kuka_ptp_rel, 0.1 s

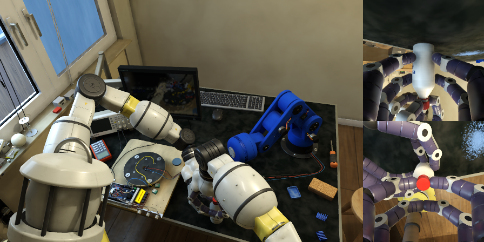R joints 101 -4 -88 85 -80 92 -30, 563 185 129, 0 0 -100, 49 -87 0, 20, tips 29 -22 211, 29 23 210, -29 9 210, -29 -10 209. L joints -56 129 30 110 5 44 -24, 588 210 65, -9 -87 -49, 99 -10 0, 34, tips 30 30 233, 29 -30 233, -29 -35 234, -29 36 234. Torso joints 480. Camera 223 -358 1202, 31 67 -67, 86 -49 -10

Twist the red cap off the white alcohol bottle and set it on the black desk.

R: PTP_REL {A1 -0.42, A2 0.20, A3 0.43, A4 -0.27, A5 -0.24, A6 0.57, A7 -9.18}
R: GRIP(5.3)
L: GRIP(19.9)
